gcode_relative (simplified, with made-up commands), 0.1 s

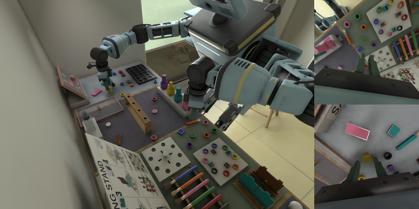R 657 -292 51, 0 1 -100, -42 -91 -1, 40. L 410 244 172, 0 0 -100, 64 77 0, 12. Base. Camera 728 602 666, -30 -67 -68, -90 43 -3

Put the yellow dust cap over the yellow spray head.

T1 G91 G1 X-0.2 Y-1.1 Z-8.2
